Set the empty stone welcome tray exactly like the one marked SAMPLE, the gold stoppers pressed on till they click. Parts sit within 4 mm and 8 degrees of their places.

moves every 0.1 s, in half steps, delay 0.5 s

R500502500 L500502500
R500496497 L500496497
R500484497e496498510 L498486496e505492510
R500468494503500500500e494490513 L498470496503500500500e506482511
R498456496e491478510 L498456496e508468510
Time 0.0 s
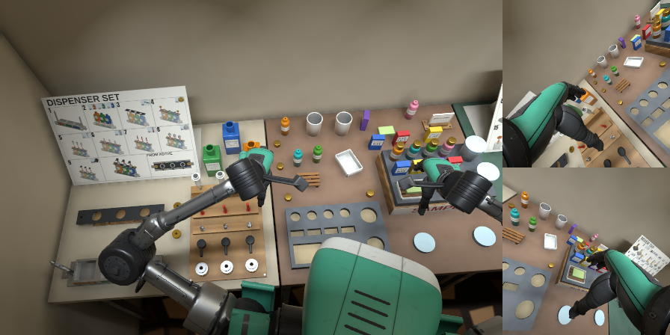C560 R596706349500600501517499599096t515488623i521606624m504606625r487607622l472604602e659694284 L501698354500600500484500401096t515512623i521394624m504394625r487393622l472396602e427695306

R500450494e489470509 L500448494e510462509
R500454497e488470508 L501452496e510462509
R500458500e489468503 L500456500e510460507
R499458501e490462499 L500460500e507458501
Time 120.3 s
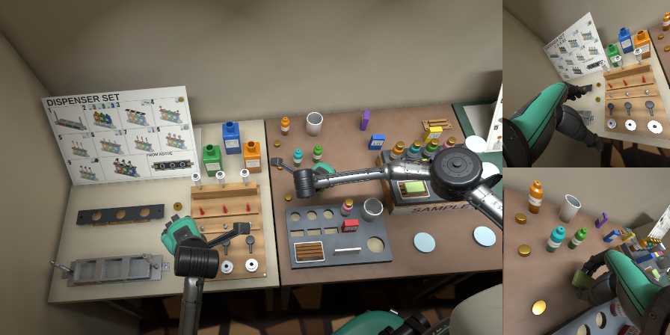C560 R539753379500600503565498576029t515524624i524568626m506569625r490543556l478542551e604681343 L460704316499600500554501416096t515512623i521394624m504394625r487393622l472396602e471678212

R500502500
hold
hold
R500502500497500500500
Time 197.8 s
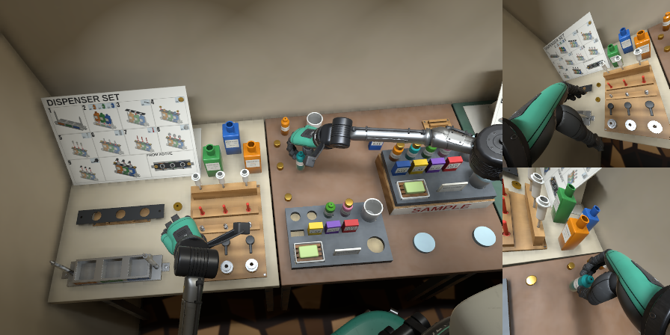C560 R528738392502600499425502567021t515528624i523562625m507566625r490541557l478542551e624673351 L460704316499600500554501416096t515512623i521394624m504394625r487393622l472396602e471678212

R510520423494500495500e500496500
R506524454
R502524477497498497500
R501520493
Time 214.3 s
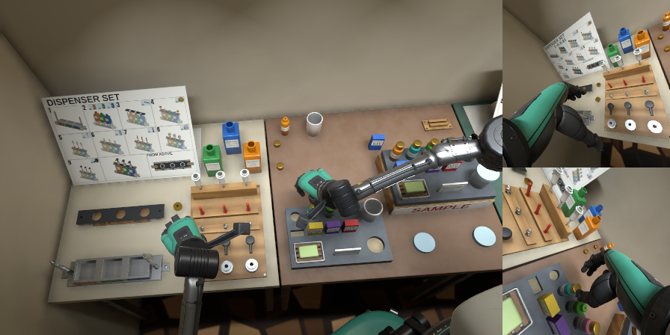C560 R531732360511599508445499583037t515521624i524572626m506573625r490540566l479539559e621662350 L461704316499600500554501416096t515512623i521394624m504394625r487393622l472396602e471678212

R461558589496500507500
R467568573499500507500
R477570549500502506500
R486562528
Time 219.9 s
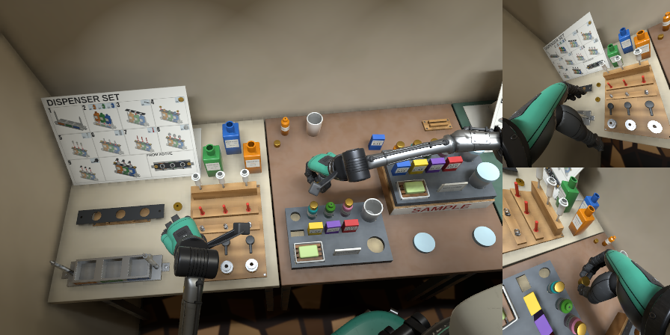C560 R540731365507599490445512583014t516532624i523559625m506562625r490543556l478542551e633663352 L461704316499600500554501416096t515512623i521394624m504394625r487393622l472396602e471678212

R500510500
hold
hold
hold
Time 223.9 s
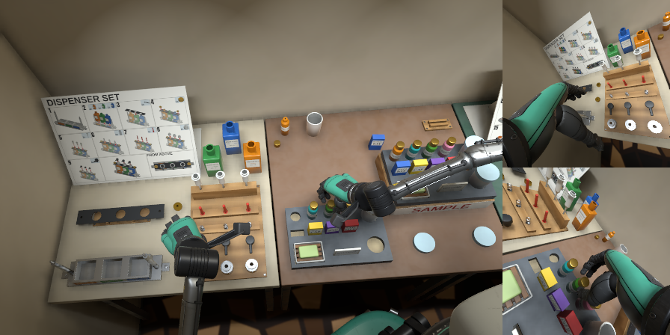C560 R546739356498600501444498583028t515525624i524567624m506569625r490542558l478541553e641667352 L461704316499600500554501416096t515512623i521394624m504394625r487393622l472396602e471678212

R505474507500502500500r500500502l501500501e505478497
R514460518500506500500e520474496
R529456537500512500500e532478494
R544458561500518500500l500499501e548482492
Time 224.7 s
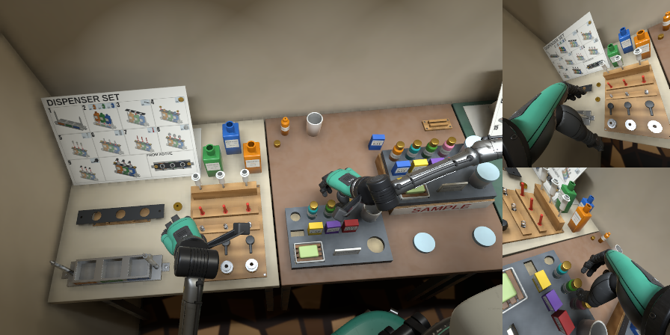C560 R548732359498600501447498585032t515523624i524570625m506571625r490541566l479540559e643664351 L460704316499600500554501416096t515512623i521394624m504394625r487393622l472396602e471678212

R567506590501526499500
R567508590501526499500
R567514590500528500500e522502493
R566518589500528500500
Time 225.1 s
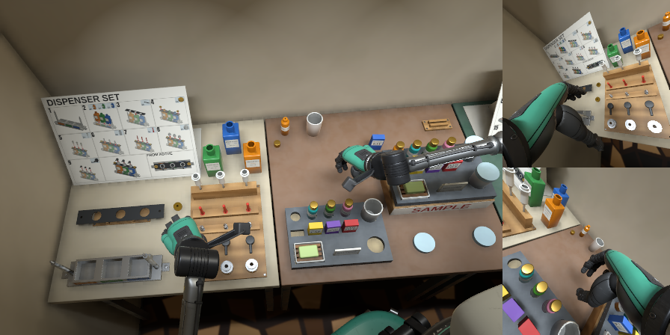C560 R560726374499600502461498592032t515523624i524571625m506571625r490541566l479539560e653662350 L461704316499600500554501416096t515512623i521394624m504394625r487393622l472396602e471678212

R564524587501526499500
R561530585501526499500
R555538574501524499500
R544544559501518499500
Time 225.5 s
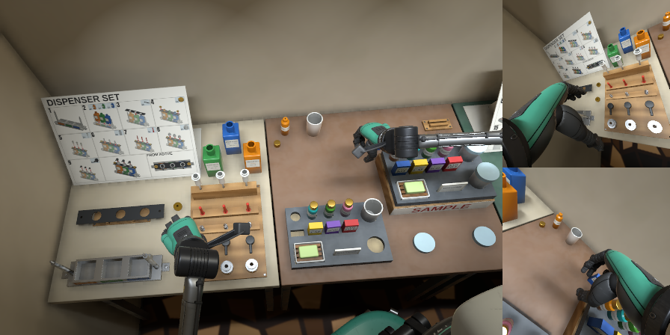C560 R573727392499600501479499598033t515523624i524571625m506571625r490541566l479539560e661664348 L461704316499600500554501416096t515512623i521394624m504394625r487393622l472396602e471677212

R528542538500510500500
R514534518500506500500e492502503
R503524505
R500514500
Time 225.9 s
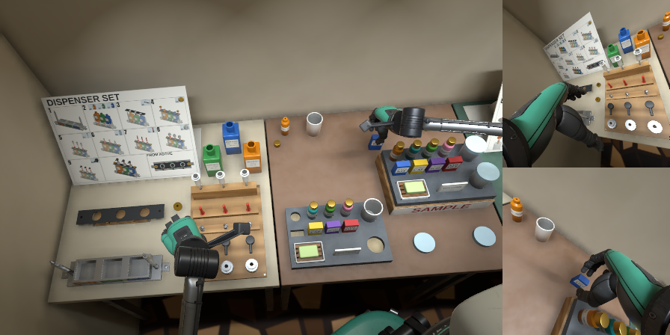C560 R586732410500600501497499600033t515523624i524571625m506571625r490541566l479539560e663666347 L461704316499600500554501416096t515512623i521394624m504394625r487393622l472396602e471678212

R500508500
R500504500
R500504500
hold
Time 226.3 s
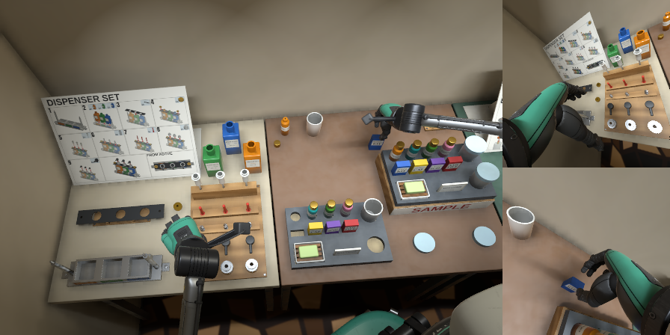C560 R592739416500600500504500600033t515523624i524571625m506571625r490541566l479539560e661668348 L461704316499600500554501416096t515512623i521394624m504394625r487393622l472396602e471678212

hold
hold
R500522497i500499500m500499500
R498540496t500504499i500497499m500497499r500500499
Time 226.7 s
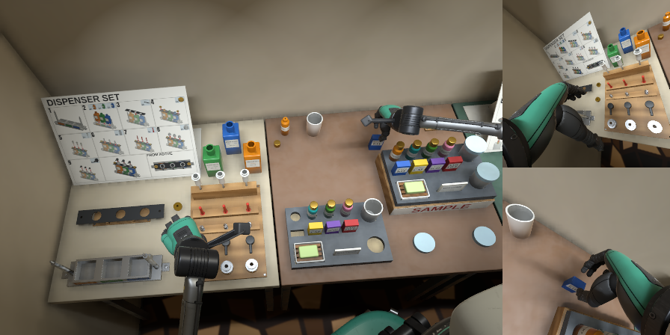C560 R592740417500600501504499600033t515523624i524571625m506571625r490541566l479539560e661668348 L461704316499600500554501416096t515512623i521394624m504394625r487393622l472396602e471678212

R500546497t500501500i500498500m500498500r500499500
R500538500t500502500m500499500
R500528500t500507499i499497500m500497499r500500498l500501498
R500518500t500499501i499500500m500499500r499500500l501500500
R500510500t500504499i500497499m500497499r500500499l501500500
Rt500498501i501500500m500500501r500500501l500500501
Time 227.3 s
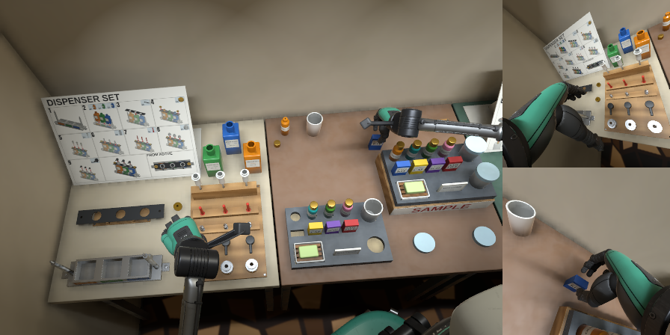C560 R591744416500600501504499600031t515524624i524570625m506570625r490541566l479539560e660670349 L461704316499600500554501416096t515512623i521394624m504394625r487393622l472396602e471678212

Rt500504500i500498500m500499500
Rt501508498i499496499m500497499r500500498l500500498
Rt500498500i500500501m500501500r500500501l501500500
Rt500502501i500497501m500496501r500500501l500500501
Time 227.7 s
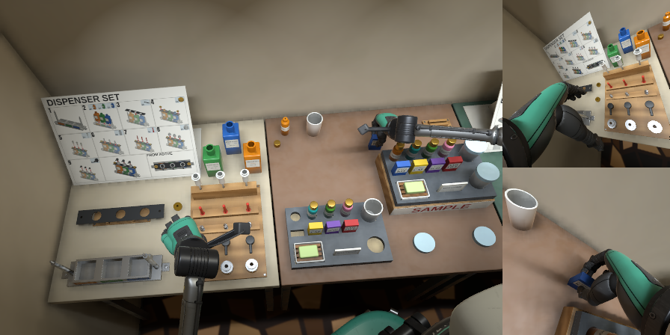C560 R591749416500600501504499600024t515529623i523568625m506567625r490540565l479539558e659672349 L461704316499600500554501416096t515512623i521394624m504394625r487393622l472396602e471678212

hold
Ri500494500
Rt500502499i500497499m500498499
Rt500507498i500495499m500496499r500500498l501500499
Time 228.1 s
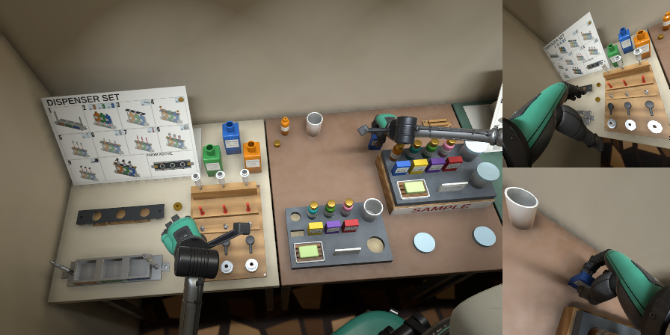C560 R591750416500600501504499600020t515531624i523566625m506566625r490540565l479539559e658672349 L461704316499600500554501416096t515512623i521394624m504394625r487393622l472396602e471678212

Rt501512496i499494498m500495497r500500497l501500497
Rt501513496m500495498
Rt501513496i499494498m500494498r500500497l501500497
Ri499493498r500500497l501500497
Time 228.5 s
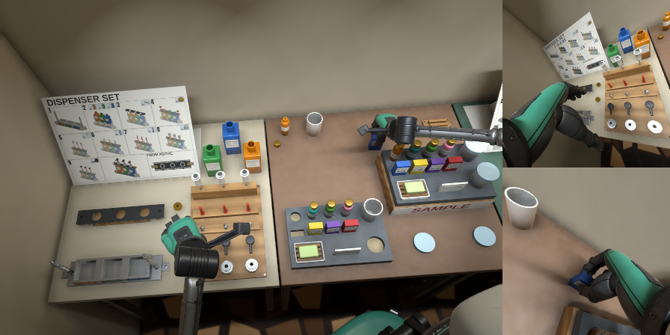C560 R591750416500600501504499600016t516531625i523563626m506563626r490540566l478539560e658672349 L461704316499600500554501416096t515512623i521394624m504394625r487393622l472396602e471678212

Rr500500497
R500496500r500500497l500500498
R500486500r500500497l500500498
R497468497
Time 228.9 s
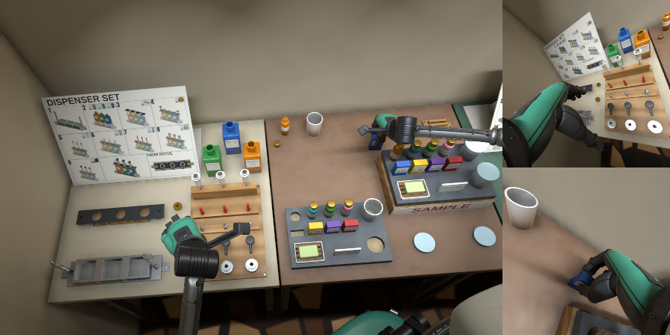C560 R591750416500600501504499600013t515533624i523561626m506562625r490540564l479539557e658672349 L461704316499600500554501416096t515512623i521394624m504394625r487393622l472396602e471678212

R494450492r500501498l500501498e508474497
R482432481499498499500
R470418468
R456418453496498499500r499501499l500501499
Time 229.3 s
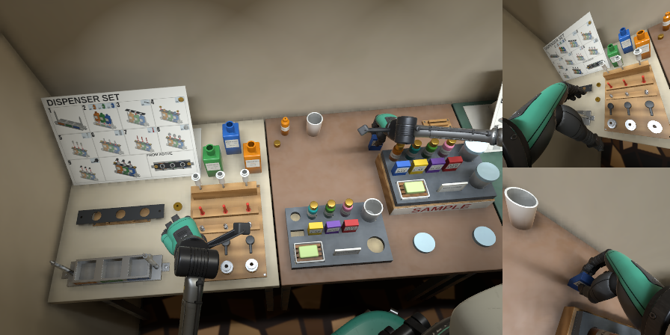C560 R591750416500600501504499600013t515533624i523561626m507562625r490540560l479539555e658672349 L461704316499600500554501416096t515512623i521394624m504394625r487393622l472396602e471678212

R447420445496498499500
R440428438496496496500e472462504
R436436434496496496500t502512497r500501499l500501499
R434444430494496497500
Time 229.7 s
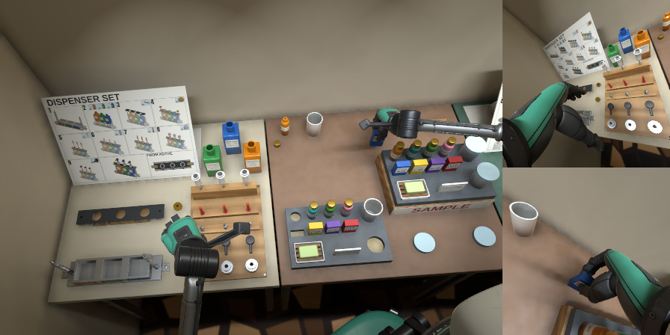C560 R590740415500600501504499600013t515533624i523561626m507561625r491540558l479540552e660668348 L461704316499600500554501416096t515512623i521394624m504394625r487393622l472396602e471678212

R431450427494498497500
R429456426494498497500e446468503
R426460423496496496500
R425466422496496496500t501511497i499494498m499495498r500501500
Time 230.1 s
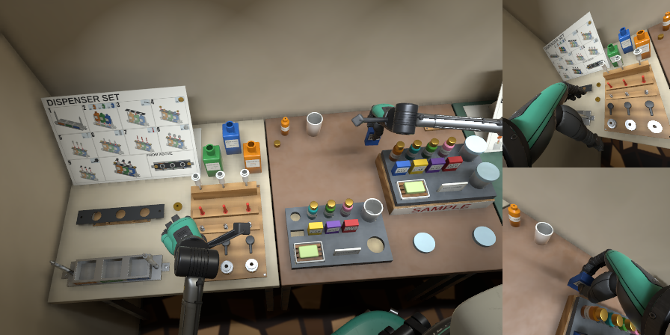C560 R580724404501600499503501600013t515533624i523561626m507561625r490541557l478541551e658662349 L461704316499600500554501416096t515512623i521394624m504394625r487393622l472396602e471678212

R423474421494496497500t501510497
R426482420494496497500e425478494
R425488419494496497500i499495498m500496498e423478490
R425494419494496497500e419482486
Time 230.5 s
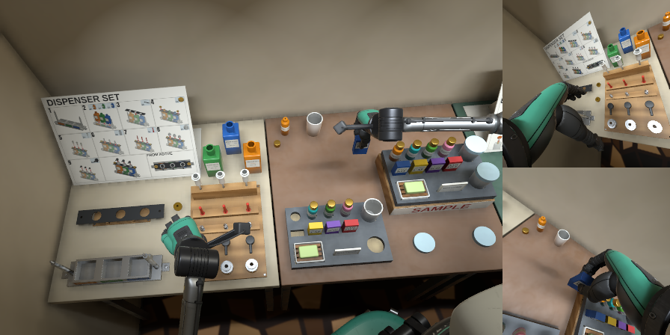C560 R566713390503600495501505600013t516533624i524561626m507561625r490542556l478542551e648657350 L461704316499600500554501416096t515512623i521394624m504394625r487393622l472396602e471678212

R423506418494496497500
R425520419494496497500t501512496i499493498m500495498
R426532423494496497500
R434550430494498497500
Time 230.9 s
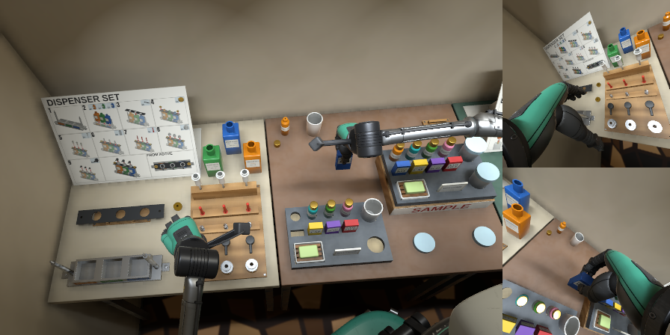C560 R551707374505600492498508600013t516533624i523561626m506561625r490543556l478542551e635653350 L461704316499600500554501416096t515512623i521394624m504394625r487393622l472396602e471678212

R444570439496498499500m499494498e429524477
R458588454497498500500
R473600470
R488602484
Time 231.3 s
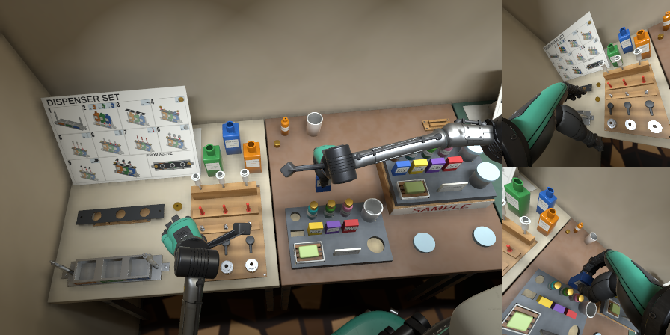C560 R535707357508599489496511599013t516533624i523561625m506561625r490543556l478542551e618651347 L461704316499600500554501416096t515512623i521394624m504394625r487393622l472396602e471678212

R497590495
R500568500e493524499
R500546500
R501526499500500500500
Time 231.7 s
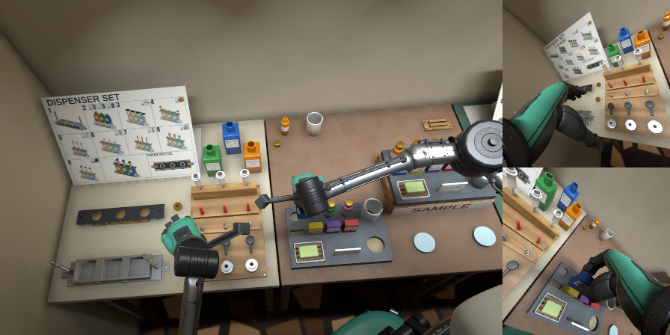C560 R524720345510599486494514599013t516533624i523561625m506561625r490543556l478542551e604657343 L460704316499600500554501416096t515512623i521394624m504394625r487393622l472396602e471678212

R501514499
R500508500
R500506500
hold
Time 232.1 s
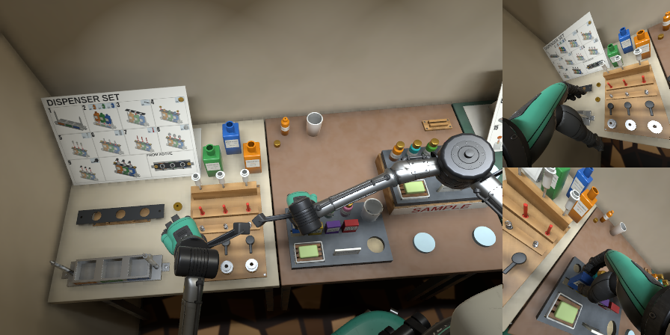C560 R522738343510599486494515599013t516533624i523561625m506561625r490543556l478542551e600666342 L461704316499600500554501416096t515512623i521394624m504394625r487393622l472396602e471678212

hold
hold
hold
R500504500
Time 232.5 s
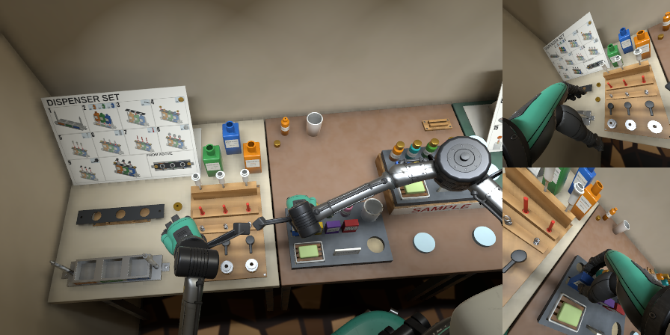C560 R522741343510599486494515599013t516533624i523561625m506561625r490543556l478542551e599668342 L461704316499600500554501416096t515512623i521394624m504394625r487393622l472396602e471678212

R499508501503498500500
R499510501503496500500
R500510500
R499510501
R497506503t500512497m500495498
R496504504
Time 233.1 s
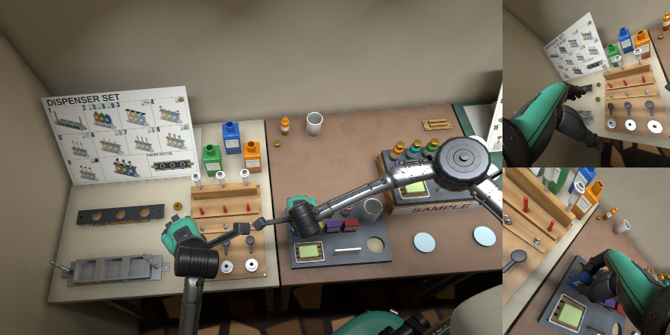C560 R522742343510599486494515599013t516533624i523561625m506561625r490543556l478542551e599668342 L461704316499600500554501416096t515512623i521394624m504394625r487393622l472396602e471678212

R495502506
R496504502501500501500
R499506499504500504500
R503508494509500505500t501511497
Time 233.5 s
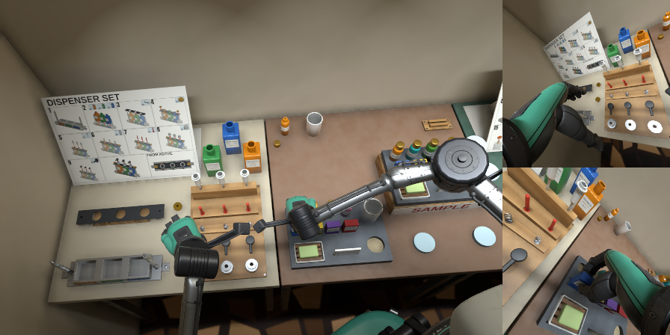C560 R521744344510599487492514599013t516533624i523561625m506561625r490543556l478542551e599668341 L461704316499600500554501416096t515512623i521394624m504394625r487393622l472396602e471678212

R507510493512500508500i500494499
R508510491512500508500t500510497m500496498
R507512493512500508500
R507510493512500508500t500509497i499495498
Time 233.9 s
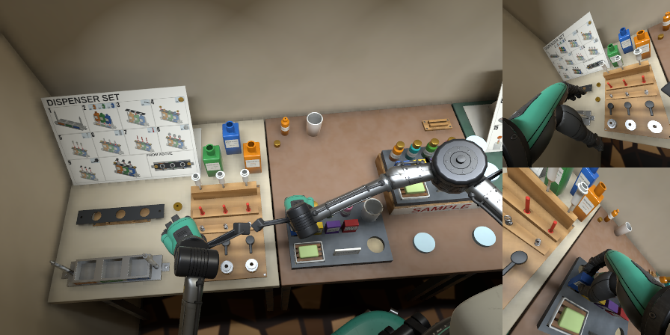C560 R521744344510599488492513599013t515533624i523561625m506561625r490543556l478542551e598669341 L461704316499600500554501416096t515512623i521394624m504394625r487393622l472396602e471678212

R507512493512500508500t500508497
R505510494509500505500t500507498i499496498m500497499e499492499
R503508497t501510497i499495498
Rt501512496i499494498m500495498
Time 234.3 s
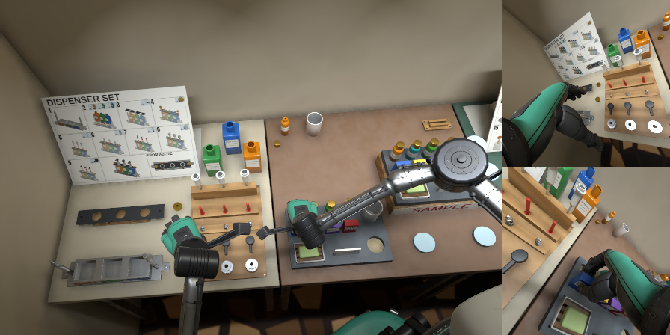C560 R521746343505600495492505600013t515533624i524561626m506561625r490543556l478542551e599669342 L461704316499600500554501416096t515512623i521394624m504394625r487393622l472396602e471678212

Rt501513496
hold
hold
Rt501506498i500497499m500497499
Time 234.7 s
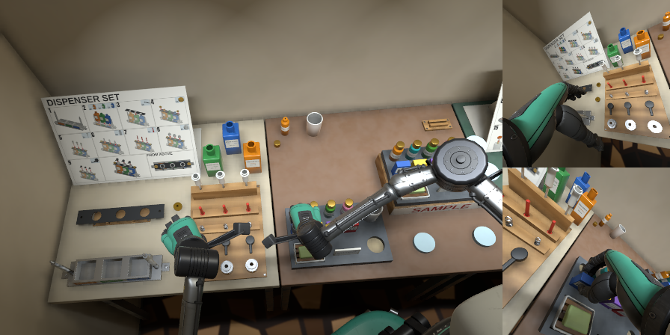C560 R522747342500600502492498600014t515532624i524561625m506561625r490543556l478542551e599669342 L461704316499600500554501416096t515512623i521394624m504394625r487393622l472396602e471678212

Rt500499500i500499500m500499500
Ri500501500m500501500
Rt500499500i500502500m500502500
Rt500499500i500503500m500503500
Rt500498500i500503500m500503500
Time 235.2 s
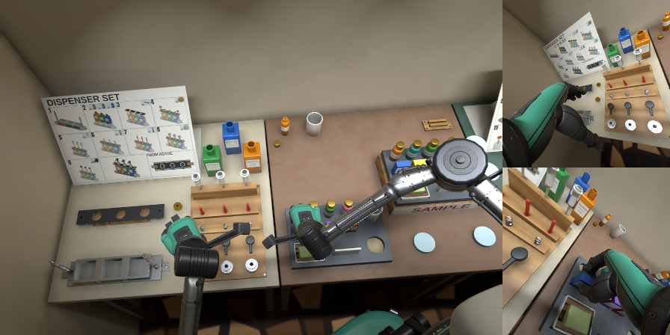C560 R522747342500600502492498600013t515533624i524561625m506561625r490543556l478542551e599668341 L461704316499600500554501416096t515512623i521394624m504394625r487393622l472396602e471678212

Rt500498500
Rt500498500i500502500m500502500r500498504l500499501
Rr500499504l501498505
Rt500499500r500498507l500498504
